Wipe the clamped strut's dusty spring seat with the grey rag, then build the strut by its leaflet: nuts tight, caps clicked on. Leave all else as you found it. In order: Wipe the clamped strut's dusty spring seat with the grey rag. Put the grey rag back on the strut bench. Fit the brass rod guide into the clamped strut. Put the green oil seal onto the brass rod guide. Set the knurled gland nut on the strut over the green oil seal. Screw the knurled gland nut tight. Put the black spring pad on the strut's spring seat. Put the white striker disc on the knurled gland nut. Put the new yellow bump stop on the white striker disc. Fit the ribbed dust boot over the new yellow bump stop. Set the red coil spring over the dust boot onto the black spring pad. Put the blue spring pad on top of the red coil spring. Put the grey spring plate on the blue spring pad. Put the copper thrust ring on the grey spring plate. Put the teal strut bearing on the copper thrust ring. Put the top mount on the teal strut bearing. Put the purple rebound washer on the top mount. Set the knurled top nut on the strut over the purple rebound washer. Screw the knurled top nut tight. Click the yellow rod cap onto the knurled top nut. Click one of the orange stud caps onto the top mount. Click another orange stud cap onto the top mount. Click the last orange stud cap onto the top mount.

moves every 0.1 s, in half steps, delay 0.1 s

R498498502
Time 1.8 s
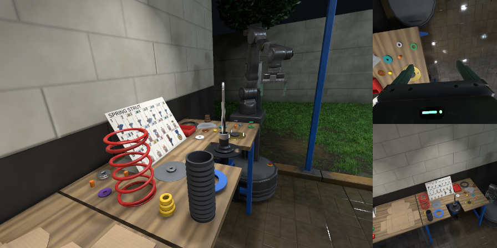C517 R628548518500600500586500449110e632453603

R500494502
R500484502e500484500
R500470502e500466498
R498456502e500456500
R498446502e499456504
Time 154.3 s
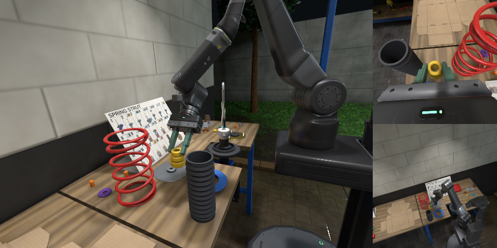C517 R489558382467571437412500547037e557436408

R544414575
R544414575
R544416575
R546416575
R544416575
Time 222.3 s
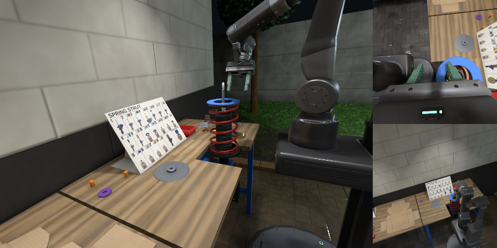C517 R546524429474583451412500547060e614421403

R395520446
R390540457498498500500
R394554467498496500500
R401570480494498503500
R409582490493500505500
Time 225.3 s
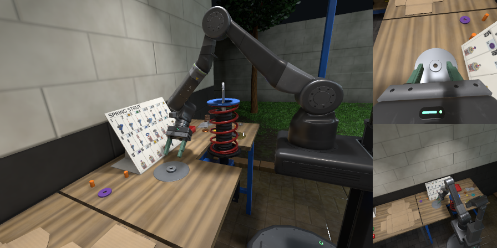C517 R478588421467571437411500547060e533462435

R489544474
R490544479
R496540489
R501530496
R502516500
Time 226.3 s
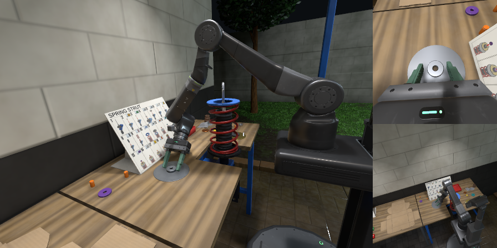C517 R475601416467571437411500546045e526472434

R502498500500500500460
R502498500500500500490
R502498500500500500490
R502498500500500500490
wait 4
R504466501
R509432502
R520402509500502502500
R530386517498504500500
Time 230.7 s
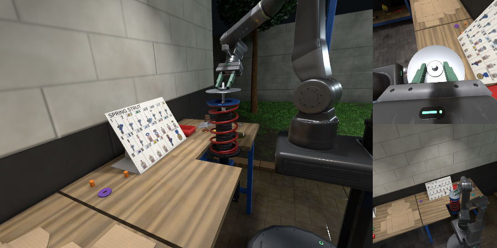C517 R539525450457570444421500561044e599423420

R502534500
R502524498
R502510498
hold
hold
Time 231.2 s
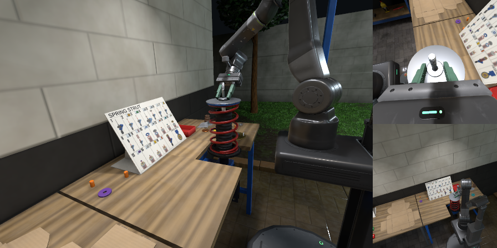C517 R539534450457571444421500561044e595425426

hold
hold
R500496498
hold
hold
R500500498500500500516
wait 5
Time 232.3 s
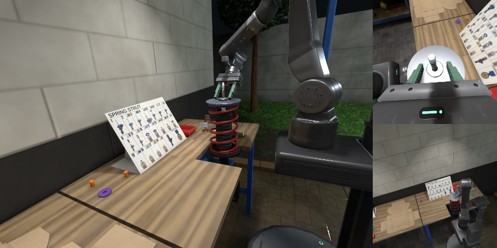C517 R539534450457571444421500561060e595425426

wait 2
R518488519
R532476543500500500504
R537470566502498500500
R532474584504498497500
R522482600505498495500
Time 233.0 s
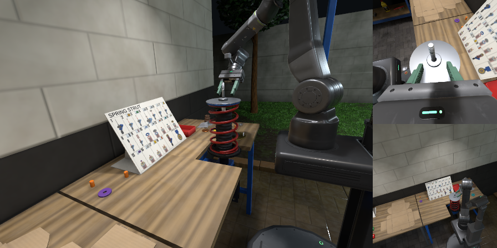C517 R545530461457571444421500561060e596425430

R512492608505498495500
R497510606506498497500
R487530598506500497500
R479550587507500495500
R474566580507500495500
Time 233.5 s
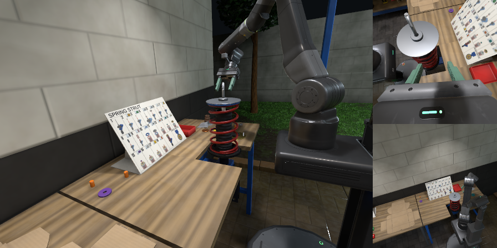C517 R545532489461575447420500560064e589434450

R471578576508500497500
R471584574508502497500
R471588572507502495500
R470588571507500495500
R470590571509502496500
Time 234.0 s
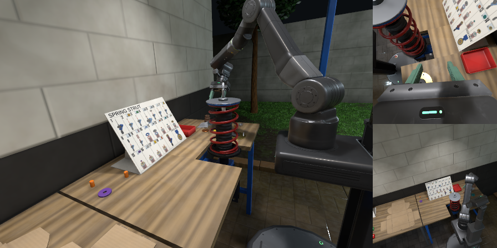C517 R538554511465580452420501560064e578451471

R470590569509502496500
R472590568507502495500
R471590566507502495500
R472582560508502497500
R477570551508500497500
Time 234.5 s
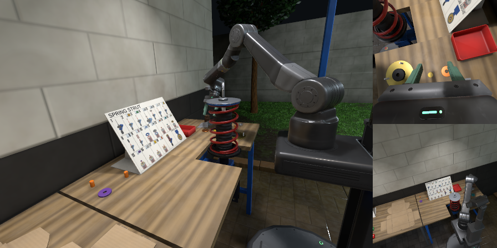C517 R530579530468584457421501561064e569473486

R483554540508500497500
R489536526
R494516511
hold
hold
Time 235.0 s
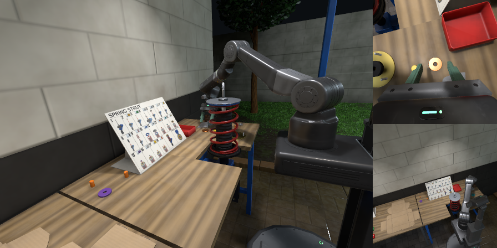C517 R526590539470586460421500561064e566483490

hold
hold
R494526487
R486554478502502500500
R486560480
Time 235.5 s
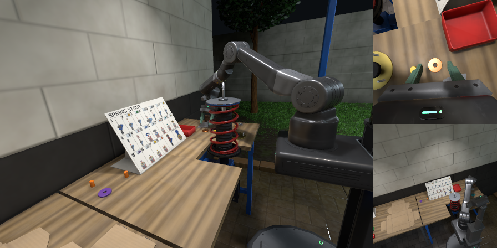C517 R525594537469586460421500561064e566483490

R494546487
R499526492
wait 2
R502498498500500500460
R502498498500500500460
R502498498500500500460
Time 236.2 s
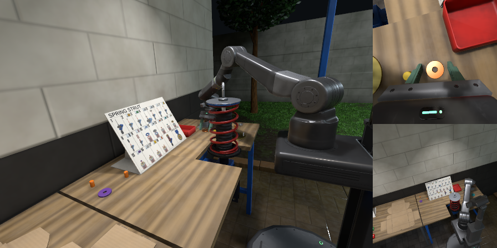C517 R524602535469587461421500562064e563489491

hold
R500498498500500500460
R500498498500500500490
R500498498500500500490
R502498498500500500490
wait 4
R500498498
hold
hold
hold
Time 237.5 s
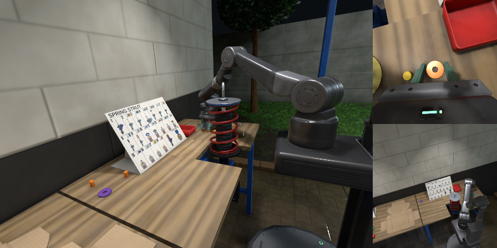C517 R524602535469587461421500562047e563489492

R503468493
R505438485500498500500
R512416467502494500500
R519410448500490500500
R525406434500488500500
R529408428500486500500
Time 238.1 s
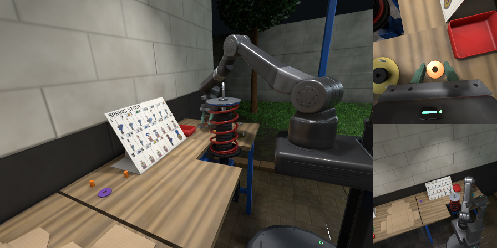C517 R526587529471587460419499558047e566474485

R527408424500486500500
R524406422498488500500
R520406423498488498500
R517406424498488498500
R510404423500488500500
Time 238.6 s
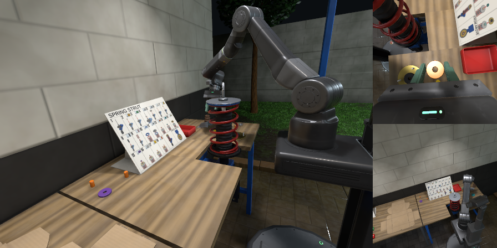C517 R533562509476587457413500549047e572451467

R508404423500488500500
R508404423500488500500
R506404424498490500500
R504404422498490500500
R502404420498490500500
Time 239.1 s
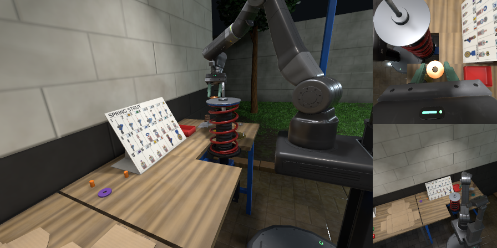C517 R535536489480587455408499539047e581434445

R503408418500488500500
R507414415500486500500
R508428413498484498500
R510446413498484498500
R512472419498482500500
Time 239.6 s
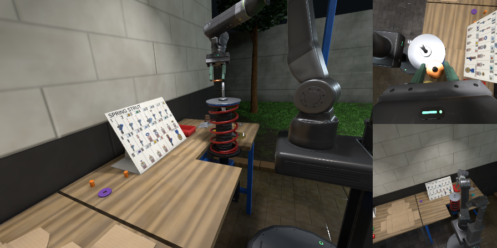C517 R537513466486587453404500528047e593425424

R515492428500482500500
R513506447500486500500
R508510466498490500500
R503508483
hold
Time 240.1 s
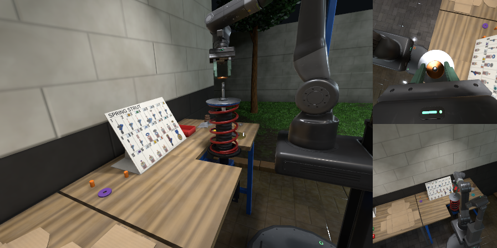C517 R540511450493587451401500514047e600422414

hold
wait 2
R500512500
R502524500
R502528500
R500532500
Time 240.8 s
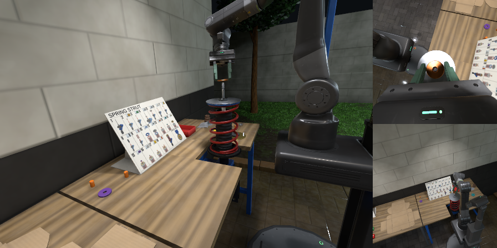C517 R540515449493586450401500514047e598423415

R502546498
R502560498502500502500
R500556500
R500542500
R502530500
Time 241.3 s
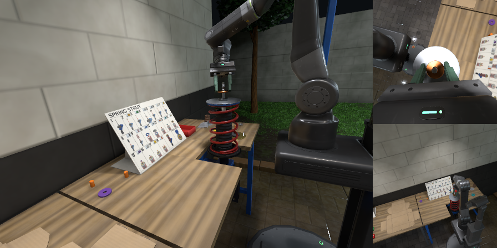C517 R540527449493587451401499514047e594424419

R502522498500500500500
R502512498
hold
hold
hold
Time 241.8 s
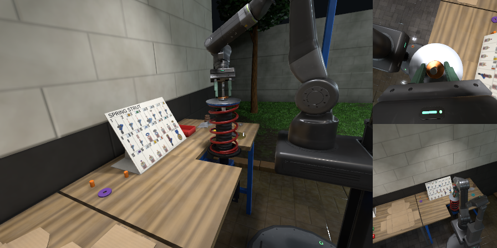C517 R540533449493587451401500514047e591424421

R500500500500500500517
hold
hold
hold
hold
hold
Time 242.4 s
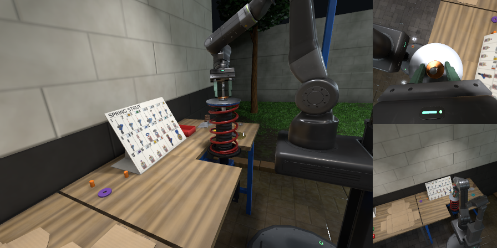C517 R540533449493587451401500514062e591425421

hold
hold
R504488524
R510478553500498500506
R514478577502496500500
R517486590504492499500
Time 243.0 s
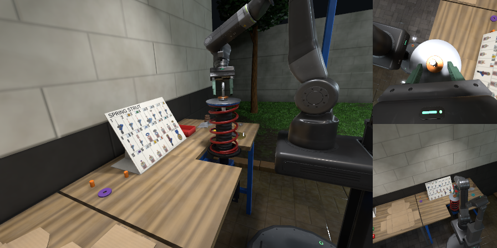C517 R541530457493587451401499513064e590426425

R518502600506488499500
R521520604510484498500
R521540602510482500500
R522556596510484500500
R521568592510486500500
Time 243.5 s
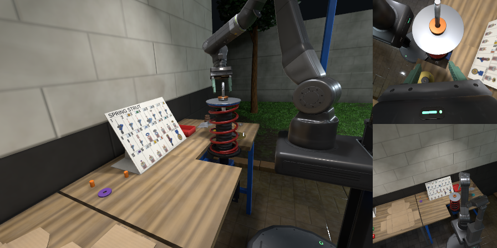C517 R545533482499589455400499501070e583431438

R520574586510486500500
R519578584508486501500
R519580582508486501500
R517580584510484500500
R515578583510484500500
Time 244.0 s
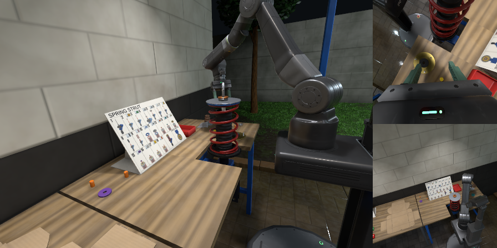C517 R551553506504592462401499488070e575443459

R515576583509484502500
R517576584509484502500
R515576585509484502500
R513574583509484502500
R512568575509484502500
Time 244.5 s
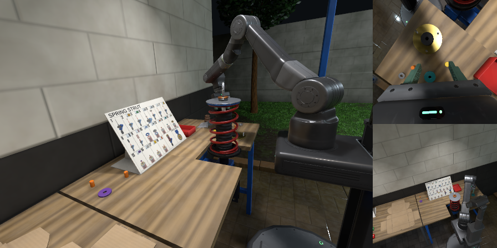C517 R555576532508595470404499472070e570465481

R510558565509486502500
R509544549506490501500
R506530531504494501500
R503514514
R501502504
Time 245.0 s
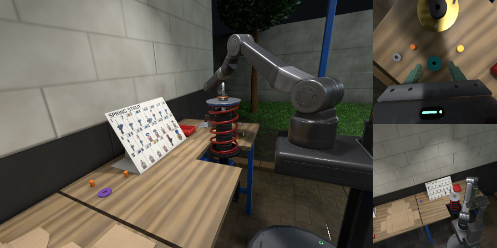C517 R557589546509596475407499463070e570476488

R500498498502500500500
hold
hold
R502498498
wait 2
R503518493
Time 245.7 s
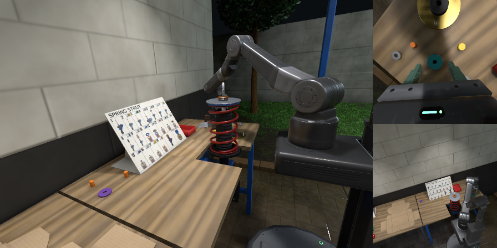C517 R557589547509597476407500463070e570477489

R506540489500498500500
R506550489
R504544491
R503536493
R501526496
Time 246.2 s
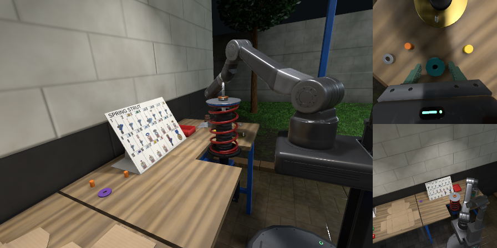C517 R558600545510597476408500462070e569481491

R500514498
R500504498
hold
R502498498500500500460
R502498498500500500460
R502498498500500500460
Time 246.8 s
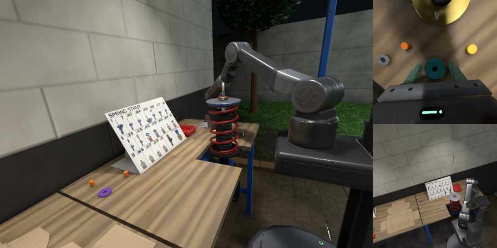C517 R558603545510597476408500462069e568484492

R502498498500500500460
R500498498500500500490
R500498498500500500490
R500498498500500500490
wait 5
R501466492
R497434484500498500500
R492412467502494500500
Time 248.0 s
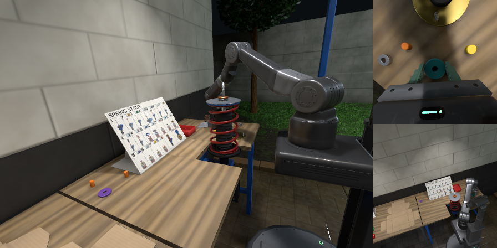C517 R558601544510596475408500462053e568482491

R488408445500490500500
R485402432500488500500
R484402426500486500500
R482404422500486500500
R482404422498486500500
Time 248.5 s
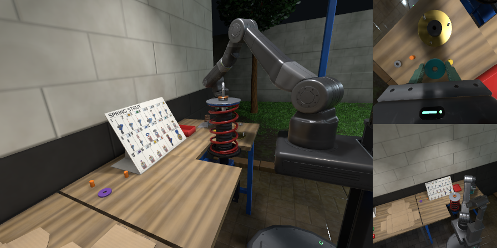C517 R555576530512597478412500453053e570460475

R484404422498486500500
R483404420500486500500
R483404420500486500500
R485404419498488500500
R485406419498488500500
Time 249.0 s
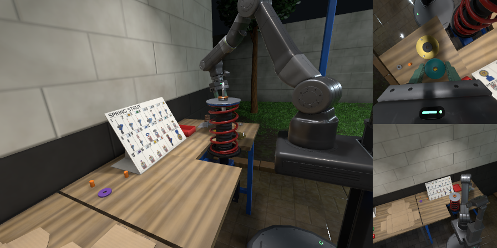C517 R550548507515597480419500441053e576437448

R487406417500488500500
R489408417500488500500
R490410414500488500500
R490412410498488498500
R491418406498488498500
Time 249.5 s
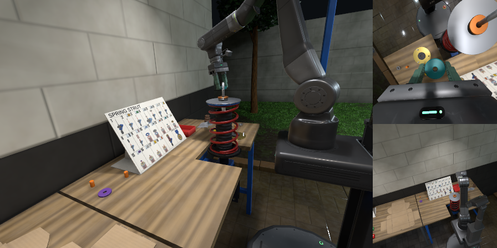C517 R546523485517597482427500432053e588426426

R490434400498488500500
R487450395498486500500
R483474397498486500500
R483496410500488500500
R488508435500490500500
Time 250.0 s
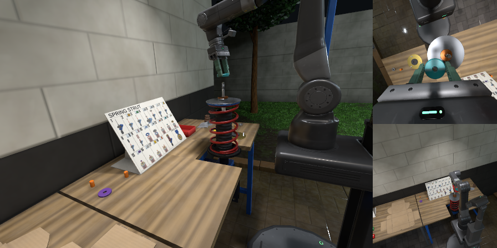C517 R543510458520597484436500423053e599422411

R490512459498494500500
R494508481
hold
R500500500
hold
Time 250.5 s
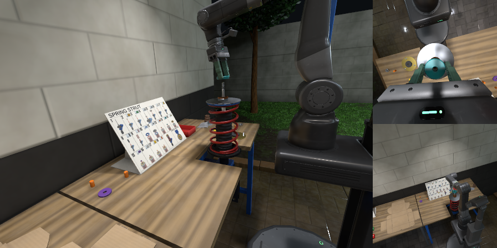C517 R542512450520597484439500421053e600422409

hold
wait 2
R502510500
R502522500
R500528500
R500530500
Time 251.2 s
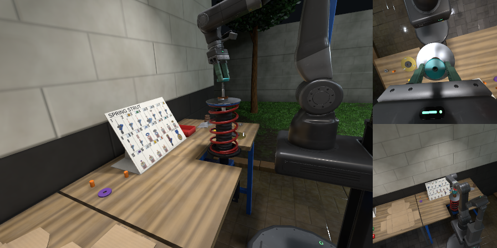C517 R541515450520597484439500421053e599422410

R500542500
R502554498
R502550498
R502538500
R500530500
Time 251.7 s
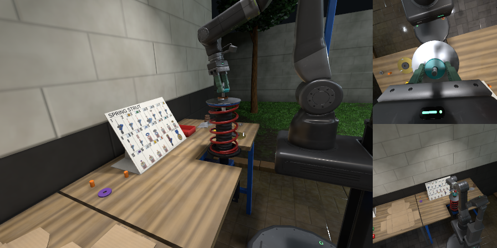C517 R542528450520597484439500421053e593423413

R500522500
R502512498
R502502498
hold
R500498500500498500500
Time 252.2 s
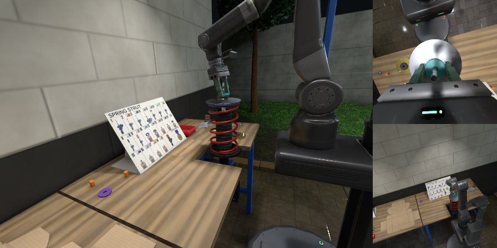C517 R542532450520597484439500421053e591423413

hold
hold
R502500498500500500517
hold
hold
hold
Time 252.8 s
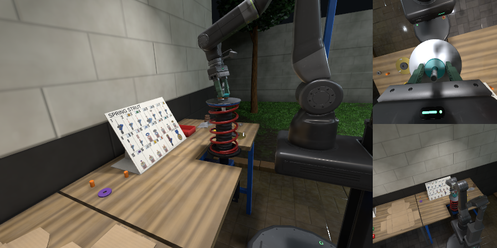C517 R542532450521597484439500421067e591424413

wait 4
R500500502
hold
hold
hold
R504472497
